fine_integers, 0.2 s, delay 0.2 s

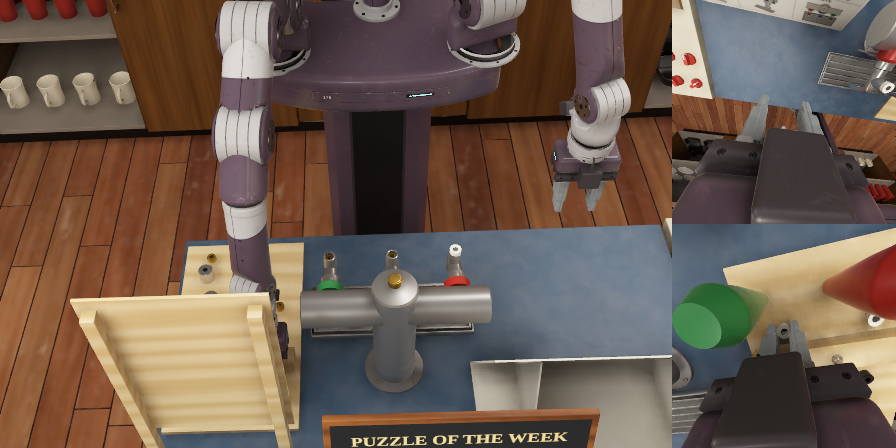R 505 -228 19, 23 0 -97, 0 -100 0, 19. L 352 315 317, -1 0 -100, -1 -100 0, 44. Base. Camera 1235 -33 1326, -64 -4 -76, 0 100 -5
50511,-22835,1950,31194,14,3676,1861,35248,31506,31730,-31396,185,109,4373,0,0,0

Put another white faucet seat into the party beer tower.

50566,-22752,6185,31264,4,3008,42,35222,31502,31742,-31392,185,108,4373,4,7,4
